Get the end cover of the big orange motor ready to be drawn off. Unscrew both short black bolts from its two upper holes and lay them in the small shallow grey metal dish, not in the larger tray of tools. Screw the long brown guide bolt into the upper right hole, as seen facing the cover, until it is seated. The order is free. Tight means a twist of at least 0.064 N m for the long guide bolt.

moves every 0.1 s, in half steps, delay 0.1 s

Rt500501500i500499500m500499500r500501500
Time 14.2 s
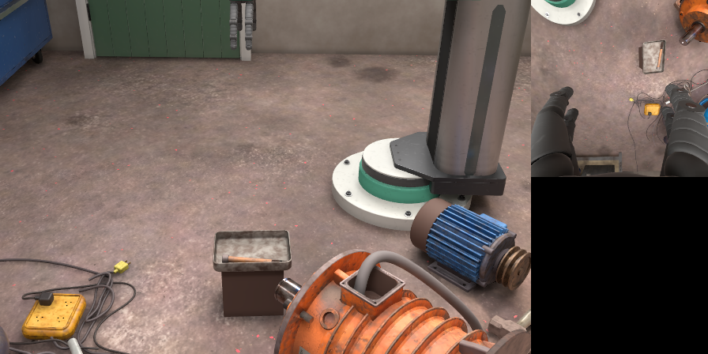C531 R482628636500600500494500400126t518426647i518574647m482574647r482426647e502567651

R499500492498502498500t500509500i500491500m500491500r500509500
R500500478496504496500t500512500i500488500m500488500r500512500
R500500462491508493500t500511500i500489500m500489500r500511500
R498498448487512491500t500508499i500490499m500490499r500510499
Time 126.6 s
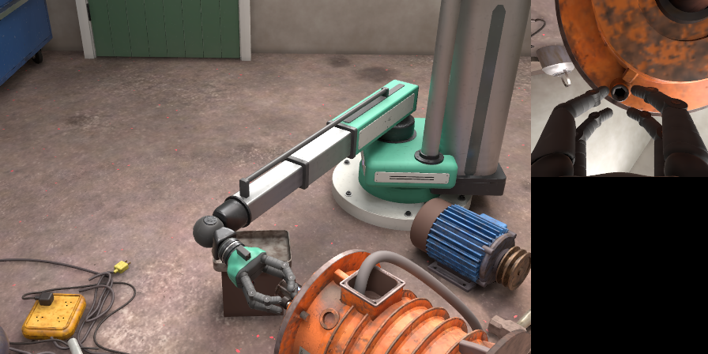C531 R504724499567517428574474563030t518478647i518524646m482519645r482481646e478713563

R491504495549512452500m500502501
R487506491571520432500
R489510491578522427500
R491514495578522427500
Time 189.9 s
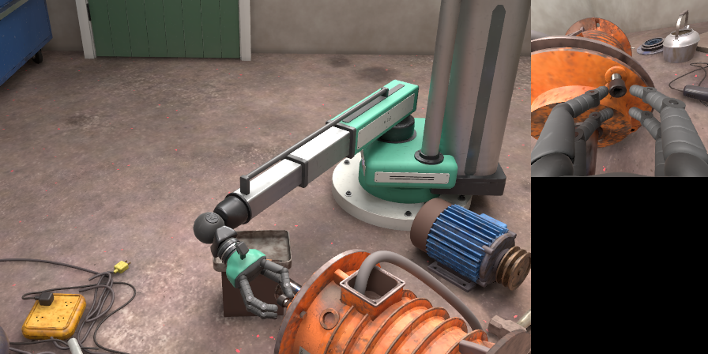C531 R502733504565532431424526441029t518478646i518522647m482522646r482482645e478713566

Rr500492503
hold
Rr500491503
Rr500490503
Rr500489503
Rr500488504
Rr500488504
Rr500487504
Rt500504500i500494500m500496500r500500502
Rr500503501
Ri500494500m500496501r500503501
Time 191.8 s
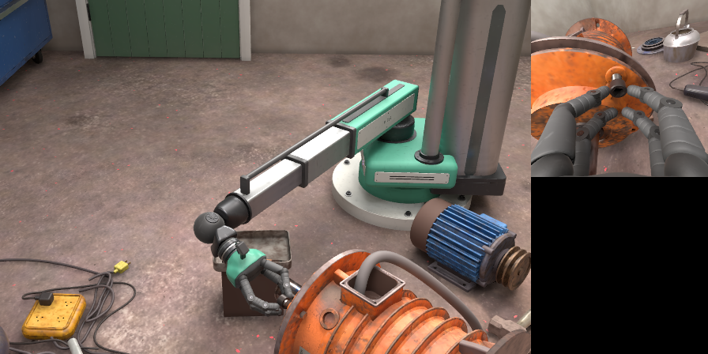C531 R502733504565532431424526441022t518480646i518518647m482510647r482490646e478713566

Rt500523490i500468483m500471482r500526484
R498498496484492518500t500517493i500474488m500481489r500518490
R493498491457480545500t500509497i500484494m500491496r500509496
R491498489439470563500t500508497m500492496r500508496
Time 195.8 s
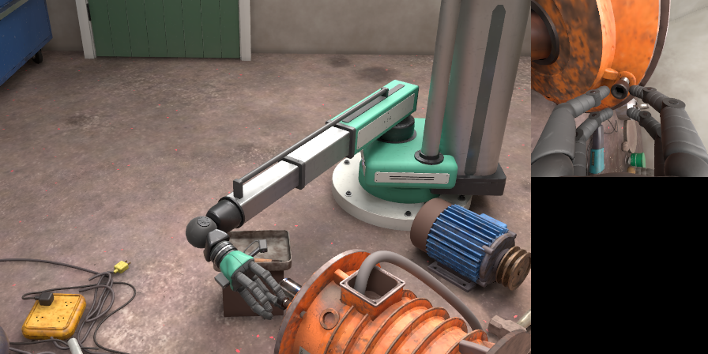C531 R499730500566527430489411455026t518479646i518521647m482518645r482482645e474713562

R505510509573530433500i500498499
R507508511571532432500i500499500
R510506513569532430500
R511504511569532430500i500501501m500502501r500498501
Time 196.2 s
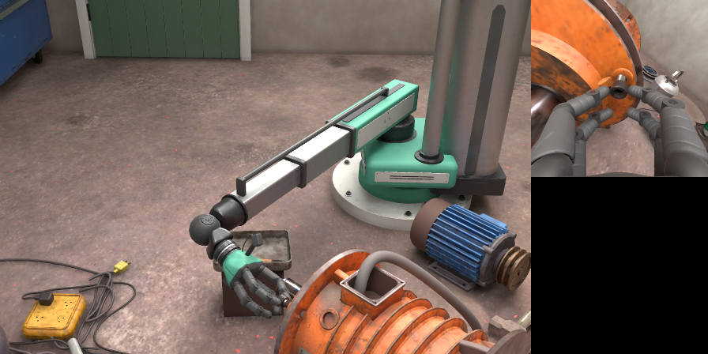C531 R500732502565531430440464428025t518479646i518520646m482518645r482482645e475713564

R513500511569532430500t500499500i500502500r500497501
R511500507552524446500t500504500i500496500m500498501r500502501
R506500503525512475500i500496500m500497501
Rr500501502
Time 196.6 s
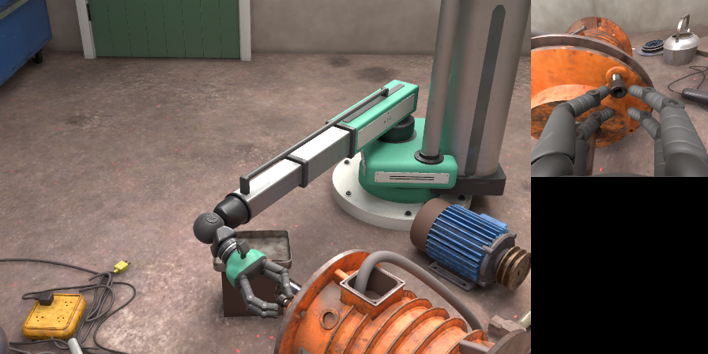C531 R502733504565532431424524440023t518480646i518519646m482519646r482484645e478713566

R502498498500500500500t500498500i500496500m500496500r500501502
Ri500501500m500495500r500502502
Rm500495500r500502501
Ri500501500m500495500r500503501
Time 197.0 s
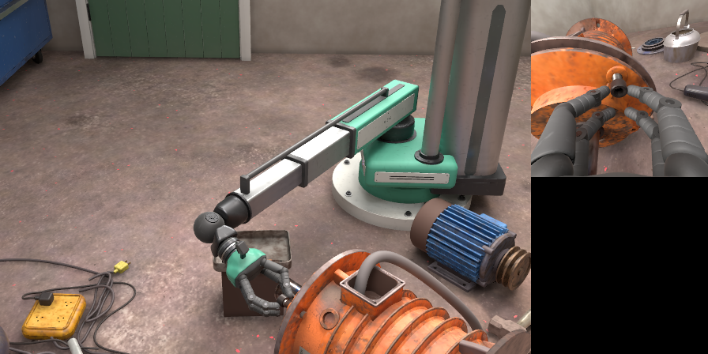C531 R502732505565532431424526440023t518479647i518518647m482514646r482487646e478713567

Rt500505498i500492497m500494497r500505498
Rt500515495i500478492m500482491r500518492
Rt500524490i500467483m500472483r500528483
Rt500520491i500471485m500478487r500522487
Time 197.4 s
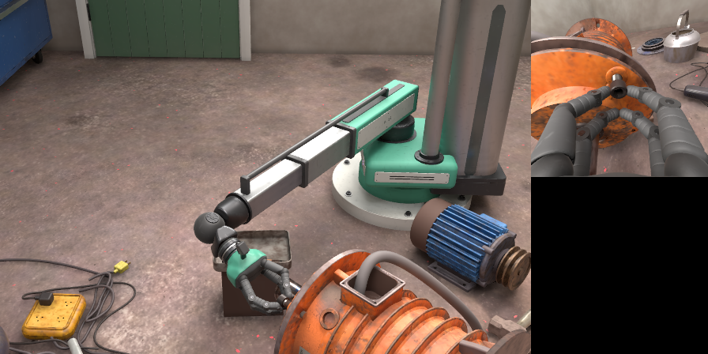C531 R502732504565531431424526440017t518482646i518515646m482506643r482494644e478713566

Rt500522490i500469483m500477486r500523486
R498500496484492518500i500467482m500476485r500524485
R491500491457480545500t500522490
R489498489439472563500
R490496487431468570500
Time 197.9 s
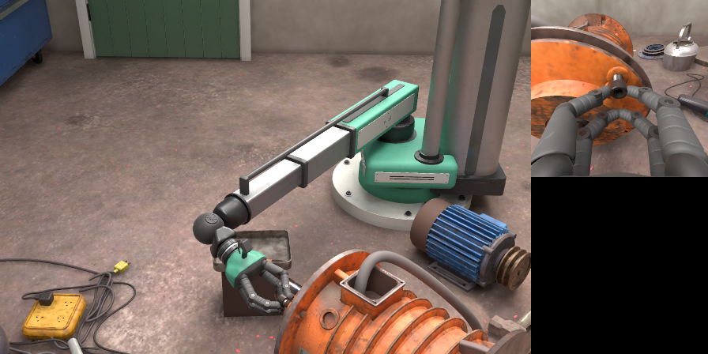C531 R501733503565532431426504433016t519483646i518515645m482505643r482495643e477713566

R493494489429468570500
R495492491429468570500t499524488i500469484
R497490490429468570500
R501490492429468568500
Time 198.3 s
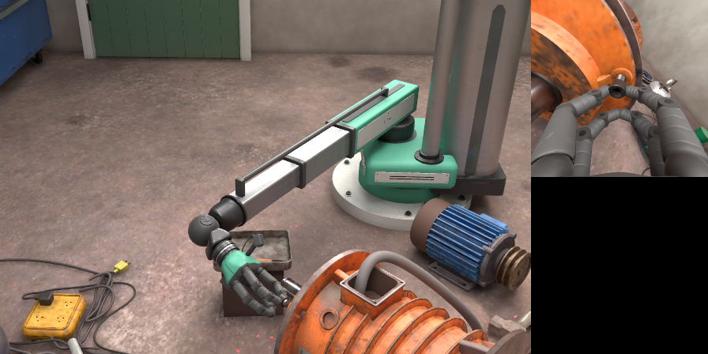C531 R499731501564529429459435436016t519481646i518513644m482505643r482495643e475713564

R503490494427470571500i500471485
R506490495427472571500
R508490497427472571500
R508492499428474572500
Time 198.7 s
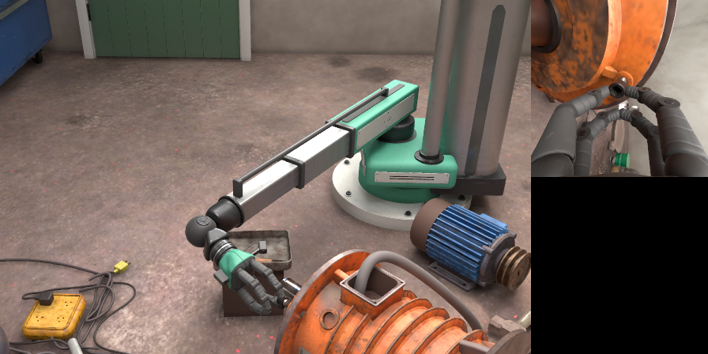C531 R498727499566523428512403479016t519481646i518513644m482505643r482495643e473713563

R510494501428478572500
R512494503428480572500
R512496503428480572500
R513498505428480574500
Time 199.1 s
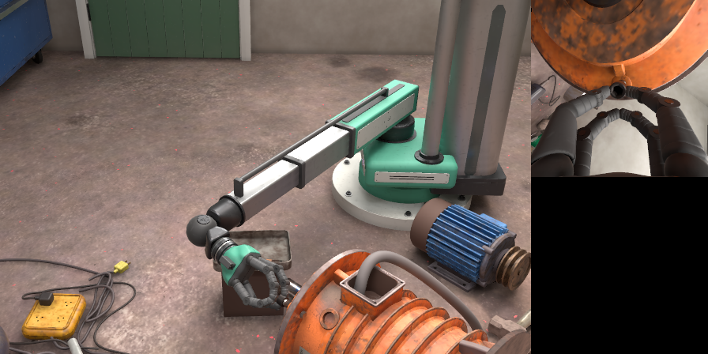C531 R500724500567518428558427536015t519482646i518514644m482505643r482495643e474713564

R510500503444486559500t500512496i500484494m500487494r500513494
R508502499473496529500t500499501i500499500m500499500r500501500
Rt500497501i500501500m500501500r500499500
Rt500496501i500502500m500502500r500498500
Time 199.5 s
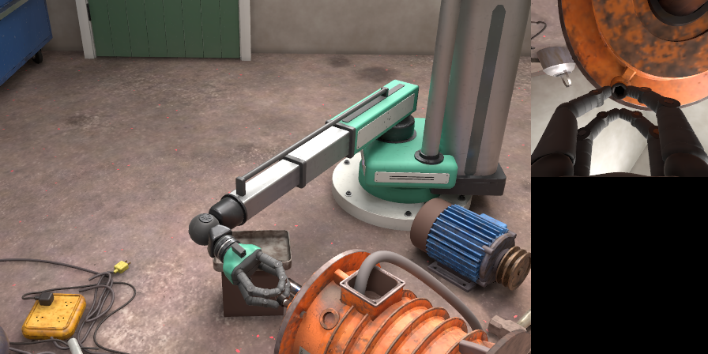C531 R501723501568517428573473563015t519483646i518514645m482505643r482494644e475713565

Rt500495499i500501499m500503499r500497499
Rt500497500i500500499
Rt500500499m500502500
Rt500502500i500499499
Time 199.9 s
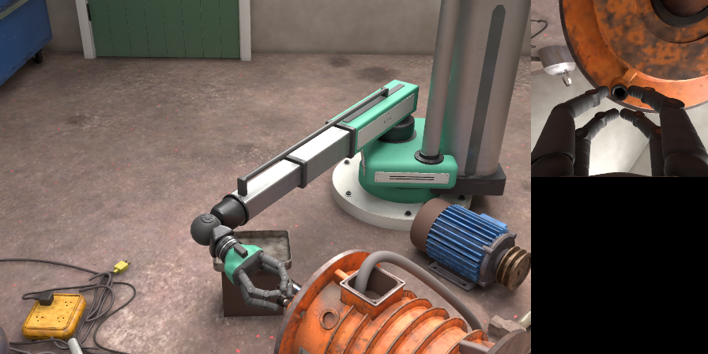C531 R502724501567517428574474562026t519478646i518519645m482508643r482491643e476713565

R496502498516504484500i500498499
R491504495545510455500
R489506491565516436500
R489510493573520431500i500498499
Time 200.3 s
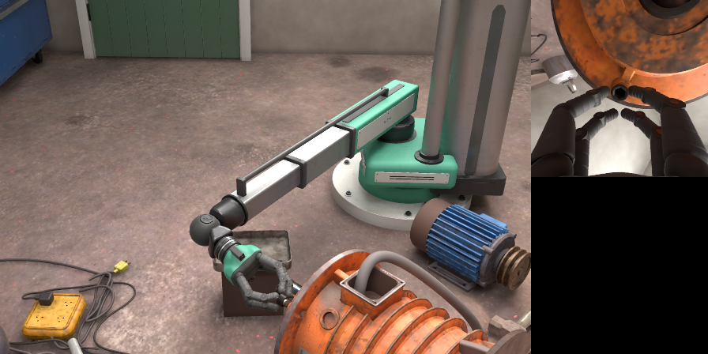C531 R501724500567518428570453554024t519480646i518519645m482509643r482490643e475713564

R491512495575522431500
R494514497575522431500i500497499
R494514499575524433500
R496516500575524433500i500496499
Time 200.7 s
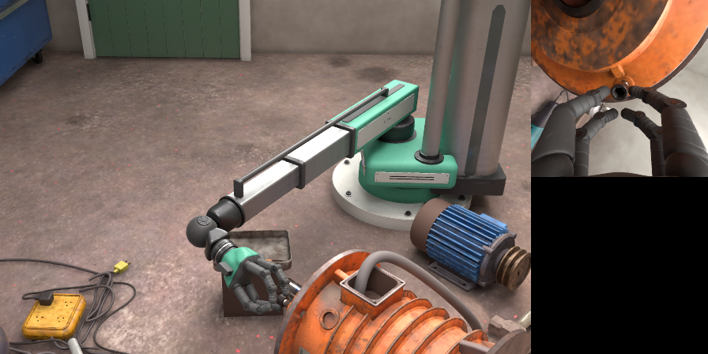C531 R499727499567522429536407504024t519480646i518520645m482509643r482490643e474713562

R498516504573526433500
R501516506573528433500i500496499
R503514510573530431500
R507512511571530432500i500496500
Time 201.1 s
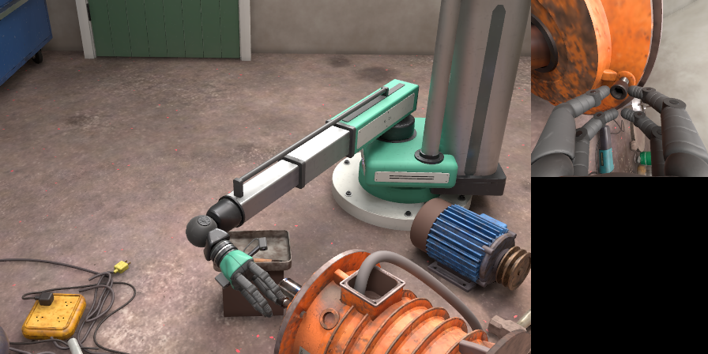C531 R499730500566528430483416449024t519480646i518519644m482509643r482490643e474713562

R509510511569532432500
R509508511569532432500i500497500
R511504513569532430500
R513500513569532430500
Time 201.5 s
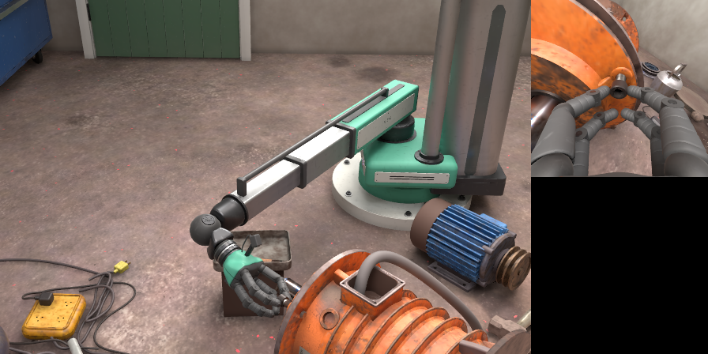C531 R500732502565531430436472428022t519480646i518518645m482509643r482490643e476713565

R511500509552524446500
R504498504525512475500
hold
Ri500498499
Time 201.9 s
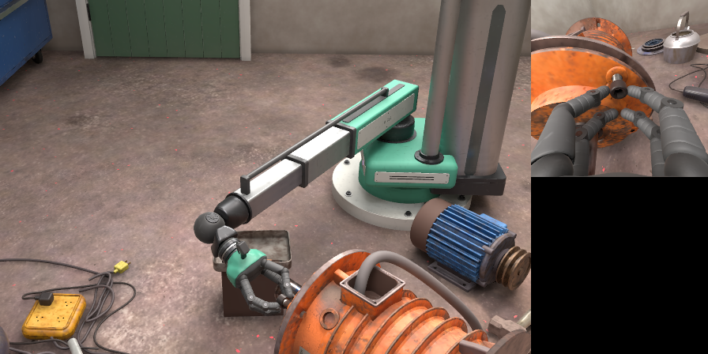C531 R502732504565532431424525440022t519480646i518517645m482509643r482490643e478713566

hold
Rt500501500i500499499
hold
Ri500499499
hold
Ri500499499
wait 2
Rt500499500i500504502m500502503r500498503
Ri500505502
Rm500501503r500499503
Ri500501501m500502501r500498501
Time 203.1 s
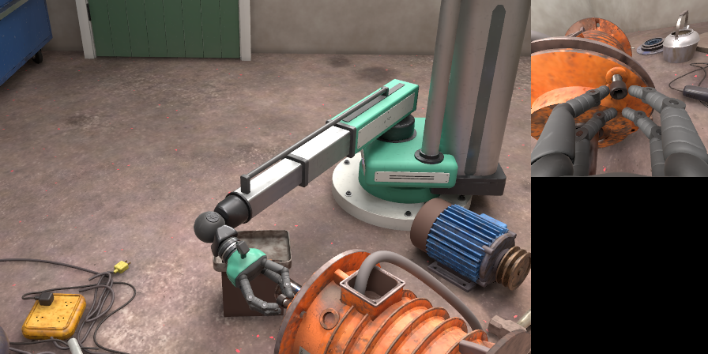C531 R502732504565532431424525440026t519479646i518521646m482511646r482488646e478713566

R500500500500500498500t500509497i500487496m500488494r500511495
Rt500518493i500473489m500476487r500523488
Rt500524489i500466483m500469480r500530481
Rt500518492i500475488m500479488r500521488
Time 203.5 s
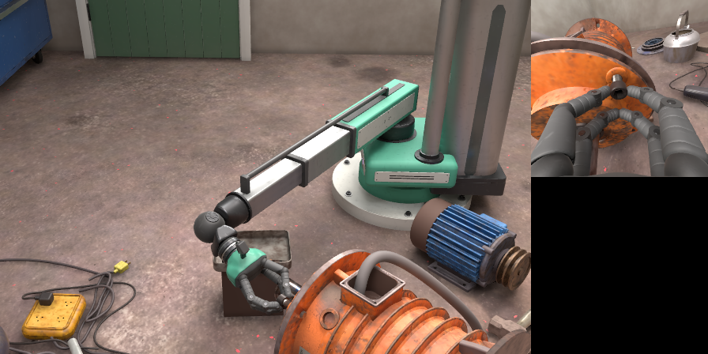C531 R502732504565532431424525440018t519482645i518516645m482505643r482494643e478713566

R498502496484492516500t499520492i500473487m500477487r500523487
R491502493457480545500t499522491i500471485m500475485r500525485
R489500489439470565500t499522490
R489498487433468570500
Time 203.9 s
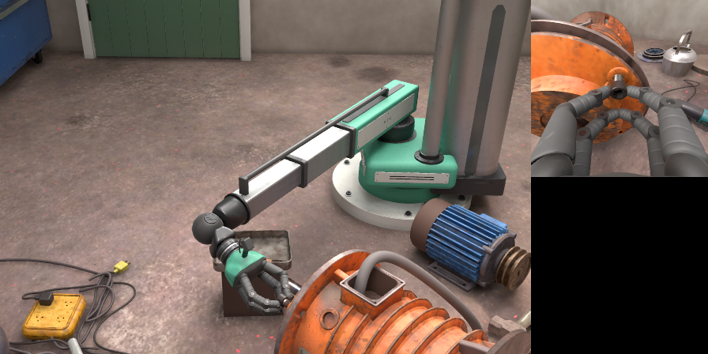C531 R501732503565531431428495431017t519483646i518515644m482504643r482495643e477713566

R491496489429468570500m500475484
R493494489427468569500
R495492491427468569500i500473487
R497490492427470569500
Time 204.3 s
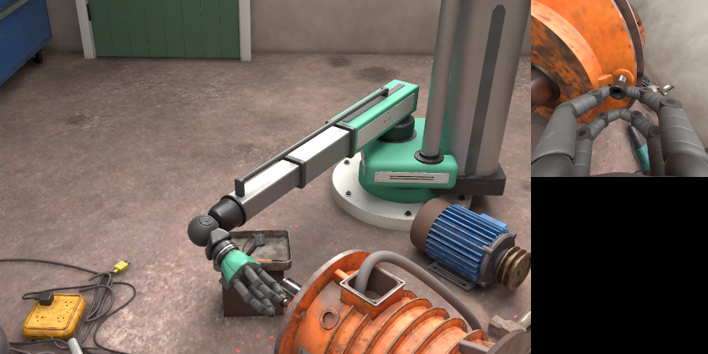C531 R499731500565529430465429439016t519482646i518514643m482504643r482495643e475713563

R499490492427470571500
R501490494427472571500t499524488i500473488
R504490498427474571500
R506490499427476571500
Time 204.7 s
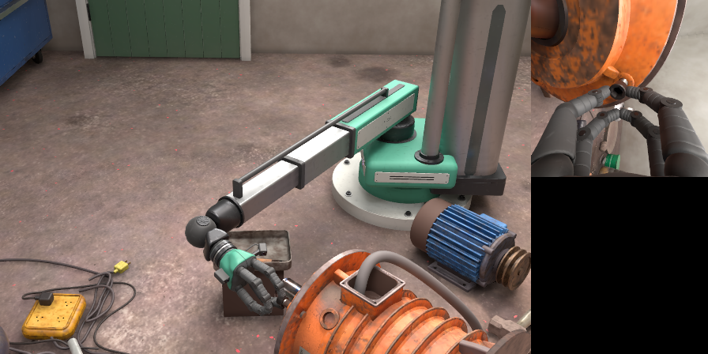C531 R499727499566523429519403487016t519482646i518515643m482504643r482495643e473713562

R508492501427478571500
R510492501428478572500
R510494503428480572500
R513496505428482572500
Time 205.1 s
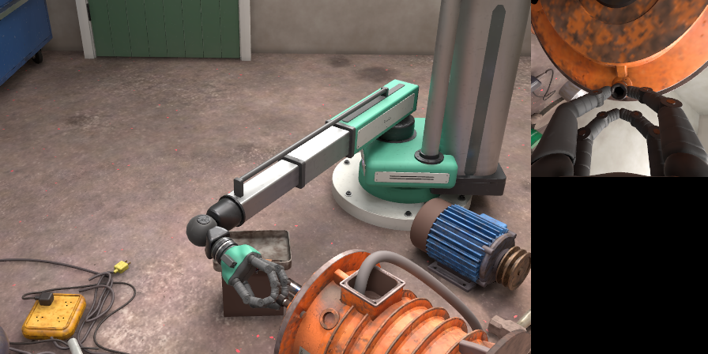C531 R500724500568519429563434542015t518484645i518515644m482504643r482495643e474713563

R511498505444486557500t500511495i500485494m500486493r500514493
R508500501473494527500t500499501i500499500m500499500r500501500
Rt500497501i500501500m500501500r500499500
Rt500496501i500503500m500502500r500498500
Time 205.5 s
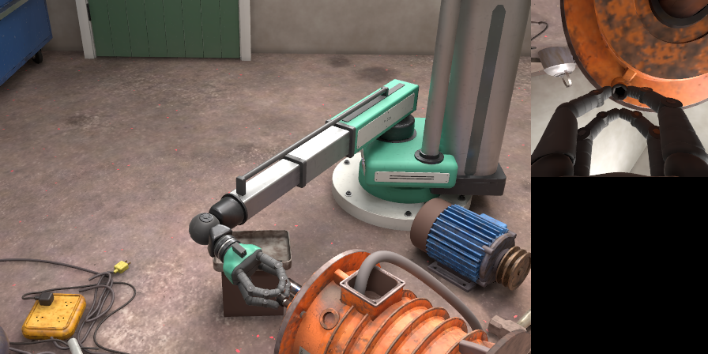C531 R502724501568518428573474563018t519483646i518517645m482506644r482493644e475713565

Rt500496499i500502499m500503499r500497499
Rt500497500
Rt500499500m500502500r500498500
Rt500502500
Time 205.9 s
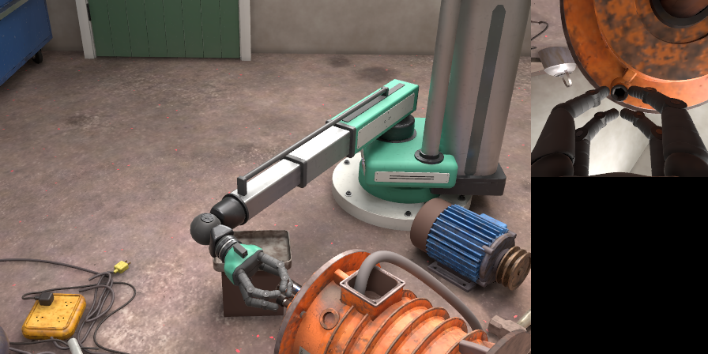C531 R502724501567518428574474562025t519479646i518520644m482508643r482491643e476713565

R498502498516504484500t500502500
R491504495545512455500
R489508491565518436500
R489510491571520432500t500499500i500500501m500506501r500494501
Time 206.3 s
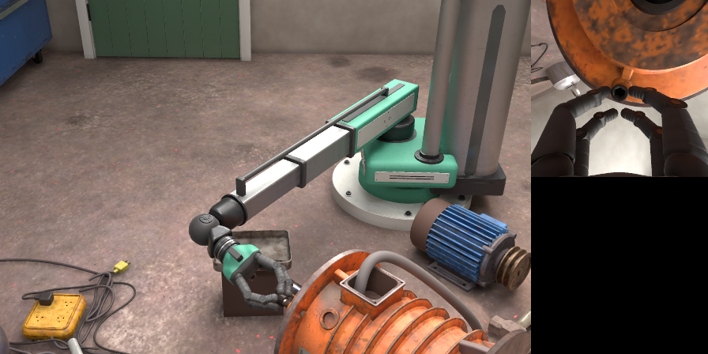C531 R501724500567519428568445549023t519481646i518520644m482509644r482490644e475713564

R491512495573522431500
R494514497575522431500
R494514499573524431500
R496516502573526433500
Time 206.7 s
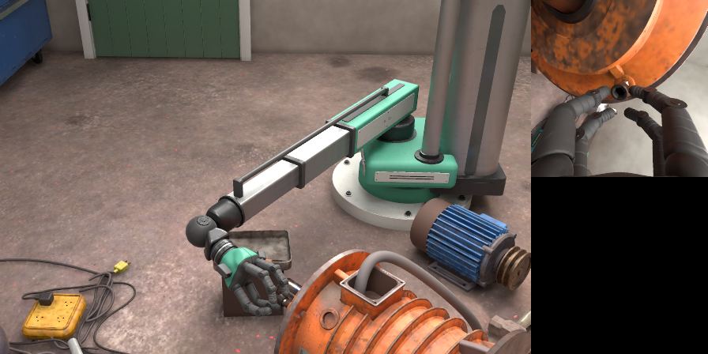C531 R499727499566524429530405496025t519480646i518521645m482514645r482484645e474713562

R499516506573526431500
R501514506573528431500
R503512508573528433500
R507510511573530433500
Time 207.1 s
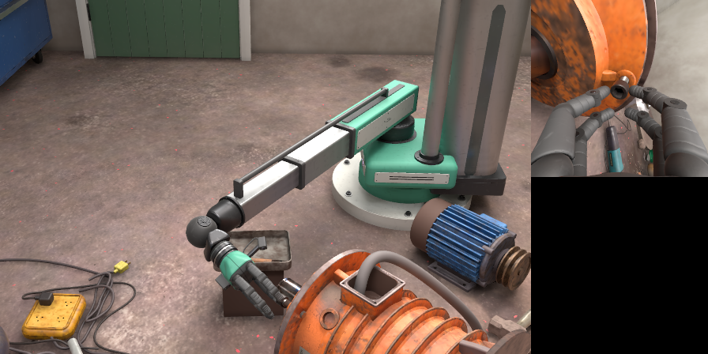C531 R499731500565528430475420445025t519480646i518521645m482515645r482484645e474713563

R507508511571532432500i500499500m500503500r500498500
R509506511569532430500m500504501r500497501
R511504511569532430500t500499501i500500501m500505501r500496501
R511502513569532430500i500501501m500504501r500496501
